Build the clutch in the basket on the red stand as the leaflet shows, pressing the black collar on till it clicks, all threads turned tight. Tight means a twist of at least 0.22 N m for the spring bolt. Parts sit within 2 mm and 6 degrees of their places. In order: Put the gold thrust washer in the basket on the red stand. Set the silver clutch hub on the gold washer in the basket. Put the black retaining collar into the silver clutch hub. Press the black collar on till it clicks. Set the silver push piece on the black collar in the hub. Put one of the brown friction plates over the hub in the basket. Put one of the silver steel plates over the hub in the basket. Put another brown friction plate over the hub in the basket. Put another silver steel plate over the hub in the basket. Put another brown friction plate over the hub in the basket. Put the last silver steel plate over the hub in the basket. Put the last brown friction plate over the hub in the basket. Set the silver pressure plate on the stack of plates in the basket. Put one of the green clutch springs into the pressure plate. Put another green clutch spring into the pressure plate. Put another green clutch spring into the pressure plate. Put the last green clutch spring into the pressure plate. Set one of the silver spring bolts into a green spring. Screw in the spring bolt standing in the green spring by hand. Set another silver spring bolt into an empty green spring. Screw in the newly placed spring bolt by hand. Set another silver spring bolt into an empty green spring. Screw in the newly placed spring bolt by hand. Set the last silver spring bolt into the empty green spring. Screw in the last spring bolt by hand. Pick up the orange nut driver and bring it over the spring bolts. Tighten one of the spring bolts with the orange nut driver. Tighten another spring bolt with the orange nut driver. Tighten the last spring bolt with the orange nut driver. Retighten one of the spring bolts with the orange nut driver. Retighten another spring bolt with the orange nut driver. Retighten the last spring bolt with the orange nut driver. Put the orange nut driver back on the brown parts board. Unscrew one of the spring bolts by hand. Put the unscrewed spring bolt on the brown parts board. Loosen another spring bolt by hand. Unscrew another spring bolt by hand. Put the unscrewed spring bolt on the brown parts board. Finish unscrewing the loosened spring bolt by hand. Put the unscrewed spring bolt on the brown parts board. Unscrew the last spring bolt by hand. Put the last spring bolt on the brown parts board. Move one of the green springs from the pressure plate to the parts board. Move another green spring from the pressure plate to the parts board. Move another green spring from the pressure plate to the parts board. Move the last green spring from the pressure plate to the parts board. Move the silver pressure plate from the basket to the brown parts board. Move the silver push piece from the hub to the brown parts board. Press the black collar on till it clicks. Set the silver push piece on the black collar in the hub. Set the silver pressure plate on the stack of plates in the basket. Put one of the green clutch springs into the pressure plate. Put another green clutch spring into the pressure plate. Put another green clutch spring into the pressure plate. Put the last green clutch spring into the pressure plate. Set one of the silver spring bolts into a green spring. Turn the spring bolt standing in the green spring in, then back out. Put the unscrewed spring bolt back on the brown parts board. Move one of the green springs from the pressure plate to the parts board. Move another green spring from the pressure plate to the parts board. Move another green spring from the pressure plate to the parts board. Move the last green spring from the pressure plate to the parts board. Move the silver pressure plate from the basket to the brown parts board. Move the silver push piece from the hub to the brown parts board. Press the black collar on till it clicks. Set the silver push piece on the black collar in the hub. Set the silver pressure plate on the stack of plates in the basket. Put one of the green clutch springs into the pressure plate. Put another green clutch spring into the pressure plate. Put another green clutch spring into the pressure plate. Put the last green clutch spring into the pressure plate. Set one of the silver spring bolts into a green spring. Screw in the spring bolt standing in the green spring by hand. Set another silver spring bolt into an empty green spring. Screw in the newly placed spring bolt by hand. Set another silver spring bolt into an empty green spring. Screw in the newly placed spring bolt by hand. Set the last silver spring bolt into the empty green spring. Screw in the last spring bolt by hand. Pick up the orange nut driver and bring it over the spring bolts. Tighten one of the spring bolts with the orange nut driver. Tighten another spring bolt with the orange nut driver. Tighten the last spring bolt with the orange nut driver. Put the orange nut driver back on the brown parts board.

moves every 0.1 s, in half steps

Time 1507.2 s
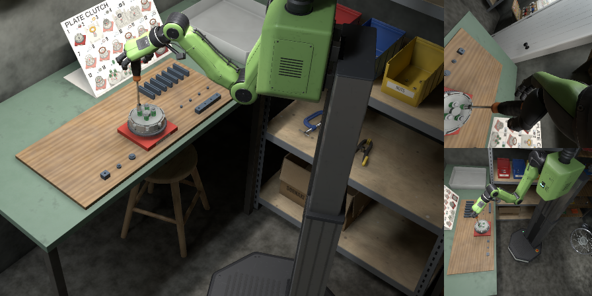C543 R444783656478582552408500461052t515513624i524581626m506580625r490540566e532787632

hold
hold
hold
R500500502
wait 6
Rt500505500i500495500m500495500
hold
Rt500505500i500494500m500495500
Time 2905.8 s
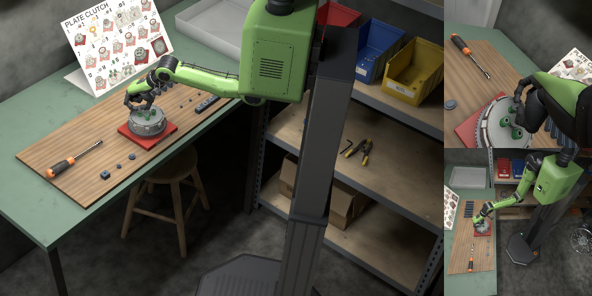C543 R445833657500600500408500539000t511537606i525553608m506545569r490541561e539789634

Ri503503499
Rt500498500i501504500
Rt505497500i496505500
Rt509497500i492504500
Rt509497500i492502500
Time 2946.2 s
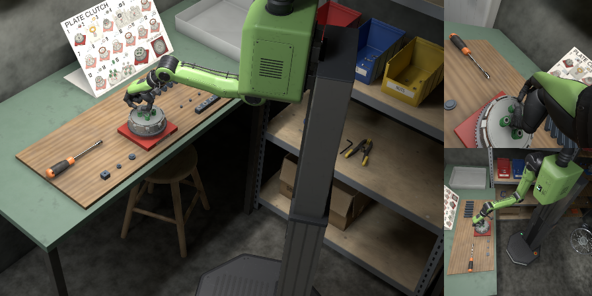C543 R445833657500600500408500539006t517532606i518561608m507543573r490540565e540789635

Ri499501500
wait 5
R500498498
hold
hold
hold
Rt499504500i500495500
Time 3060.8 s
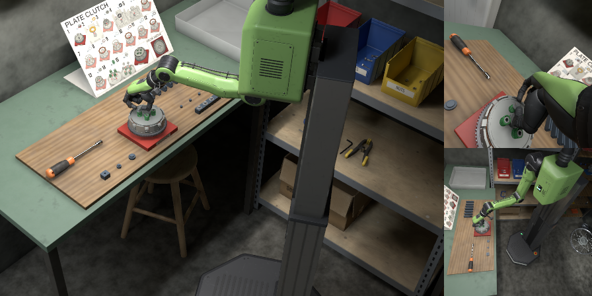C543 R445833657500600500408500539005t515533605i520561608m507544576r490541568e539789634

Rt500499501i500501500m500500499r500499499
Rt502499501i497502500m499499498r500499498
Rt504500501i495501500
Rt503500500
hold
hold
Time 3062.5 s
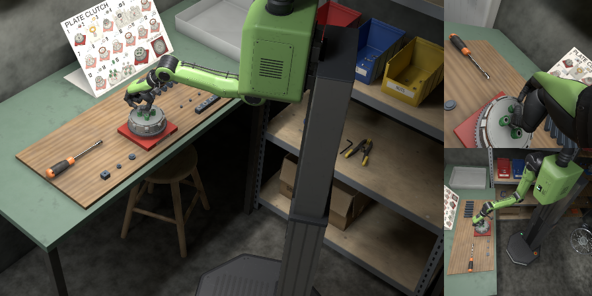C543 R445833657500600500408500539001t517535606i518559608m506543574r490540566e539789635

Rt500498500i501494500
Ri500497500
Rt500500498i500498498
Rt501503498i501497497m500500497r500500497
hold
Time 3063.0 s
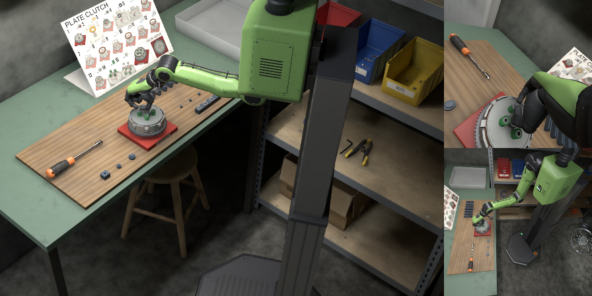C543 R444833657500600500408500539000t517534606i519555607m506543573r490540565e539789635

Rt500504499m500500497r500500497
Rm500500497r500500497
Rt500503499m500500497
Rm500500497r500500497
hold
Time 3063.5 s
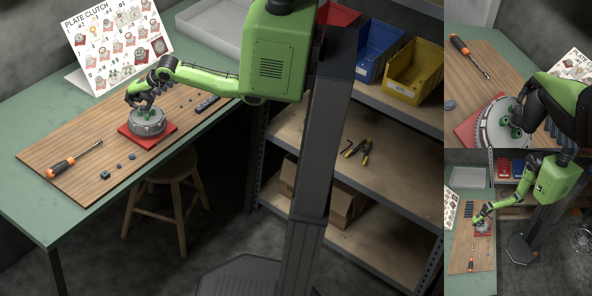C543 R445833657500600500408500539000t517534606i519556607m506543568r490540560e539789635

Rm500500497r500501498
hold
hold
Rm500501499r500501499
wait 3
Ri501498498m500500501r500500501
Rt500498500i500504500m500500502r500499502
Ri500505500m500500503r500499503
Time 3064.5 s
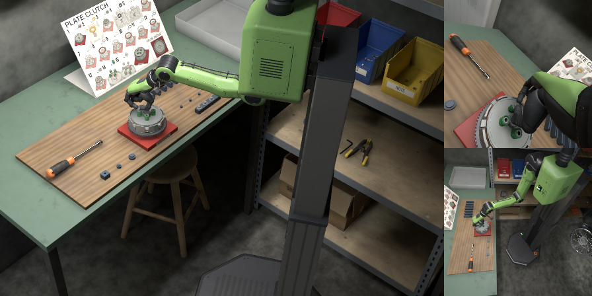C543 R445833657500600500408500539001t517534606i520556607m506544566r490542559e539789635

Rt501498500i499504501m500500503
R500500500t502499500i499502500m500500503r500500502
Rr500500502
Ri499499500m500500502
Rt501502499i500496499r500500502
Rt500506498i501492498
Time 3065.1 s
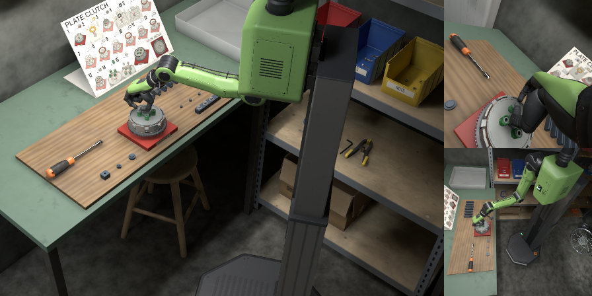C543 R445833657500600500408500539004t519533606i518559607m506544570r490541563e539789635

Rt500508498i502490498m500500501
Rt498507498i501492498
Rm500500501
Rt498507497
Rt498507497i502493496r500500501
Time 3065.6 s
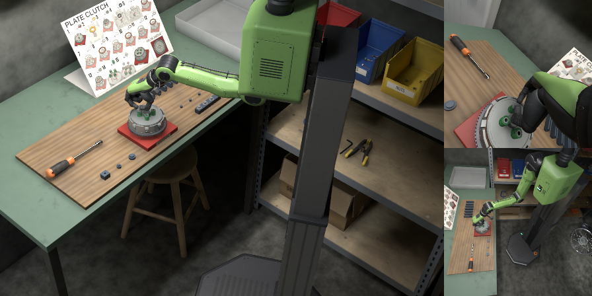C543 R445832657500600500408500539000t518535607i519556608m506544571r490541563e539789635

Rt498508497
Rt497508496i503492496
Rt498509496m500500501
Rt498509496
Ri499492496
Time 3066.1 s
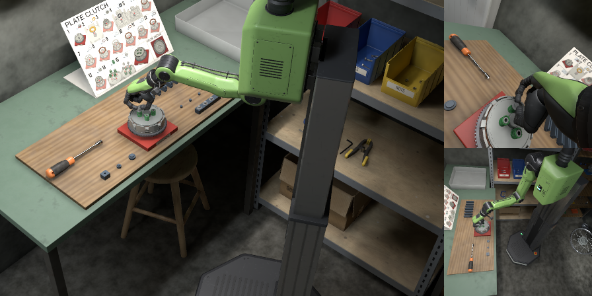C543 R445833657500600500408500539000t513536607i523555608m506544572r490541564e539789635

Rt497501499i502499499
Rt496499499i504502499
Rt497498500
Rt500497500i501504500
Rt505497500i496504500
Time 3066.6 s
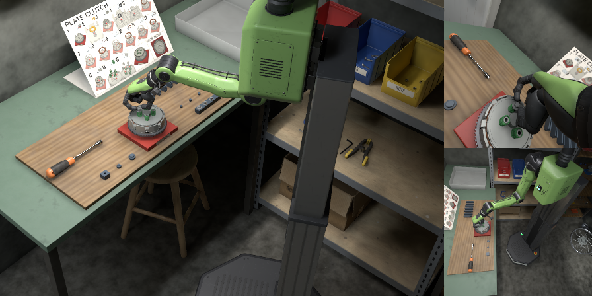C543 R445833657500600500408500539001t510534606i527557607m506544572r490541564e540789635

Rt509497500i492504501
Rt509498500i492502500
Rt506501500i496499500
Rt502504499i499494499
Rt500508498i501491498
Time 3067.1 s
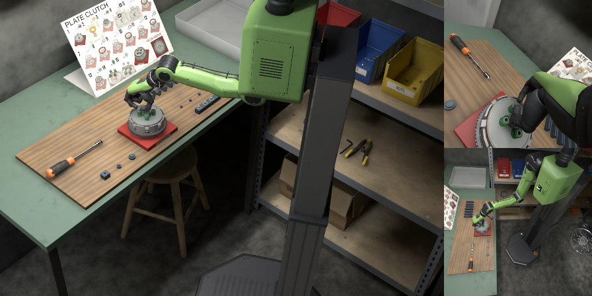C543 R445833657500600500408500539001t520534606i519557607m506544572r490541564e539789635

Rt498507498i501491497
hold
Rt498507497
hold
Rt498507496i503492496
Rt498508496
Rt497508497
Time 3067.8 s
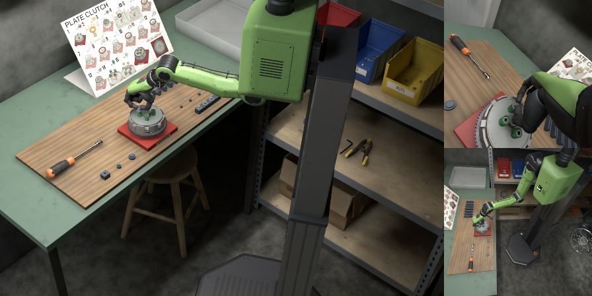C543 R445833657500600500408500539000t516535606i522556608m506544572r490541564e539789635

Rt498509497i500492496
Ri499492496
Rt498501500i502498500
Rt497499500i503501500
Rt496498500i503503500
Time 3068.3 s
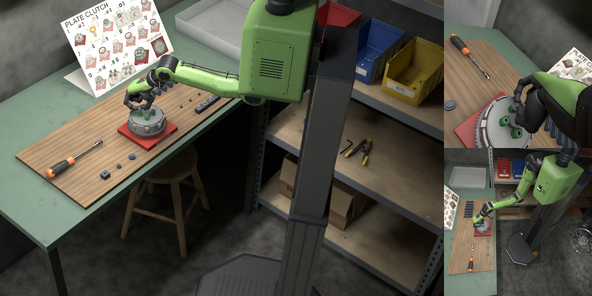C543 R445833657500600500408500539000t511537606i526554608m506544572r490541564e539789635

Rt498498500i501504500
Rt503497500i497504500
Rt508497500i493504500
Rt510497500i492503500
Rt507499499i494500499
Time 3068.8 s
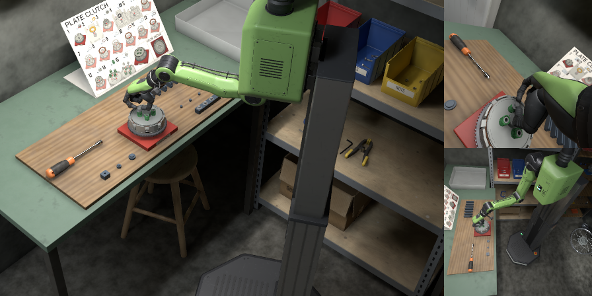C543 R445833657500600500408500539004t516532606i521560608m506544572r490541564e540789635

Rt503503499i498496499
Rt501507498i501492498
Rt500509498i501490498
Rt498507498i501493498
Ri501493497
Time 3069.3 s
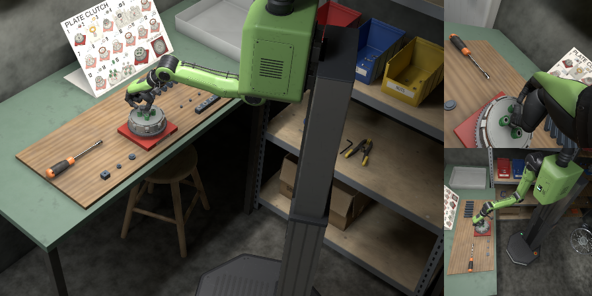C543 R445833657500600500408500539000t518535607i519556608m506544572r490541564e539789635

Ri502493496
Rt498507496
Ri503492496
Rt497508496
hold
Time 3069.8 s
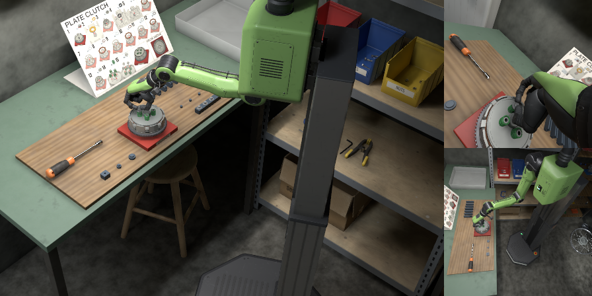C543 R445833657500600500408500539000t515535606i523555608m506544572r490541564e539789635

Rt498509497i499492496
hold
Rt497500500i503500500
Rt496499499i504502499
Rt496498499i503503499
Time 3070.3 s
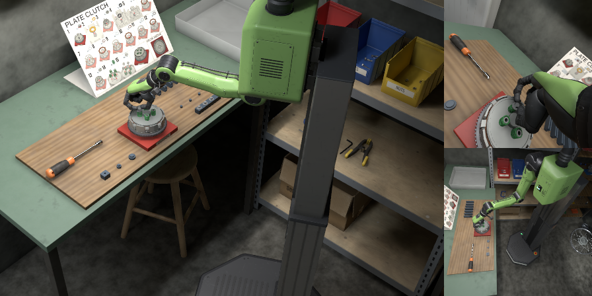C543 R445833657500600500408500539000t510536606i527555607m506544572r490541564e539789635

Rt501497500i500504500
Rt506497500i495505500
Rt509497500i491504500
Rt508499500i492501500
Rt505501500i496497500
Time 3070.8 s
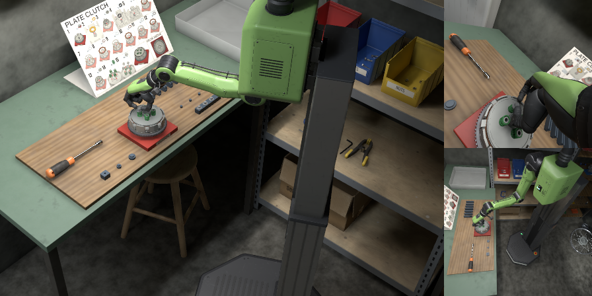C543 R445833657500600500408500539004t518533606i518560607m506544572r490541564e540789635

Rt502505499i500493499
Rt500508498i501490498
Rt498507497i501492497
Rt498507497
hold
Rt498507497i502493496
Rt498508497
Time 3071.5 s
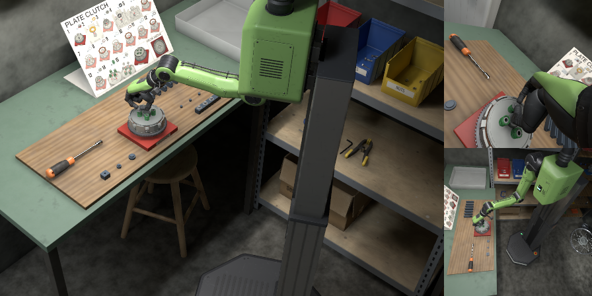C543 R445833657500600500408500539000t517535606i519556608m506544572r490541564e539789635

Rt498508497i503492497
Rt498508497
Rt498509496
Ri499492496
Rt497501499i502499499
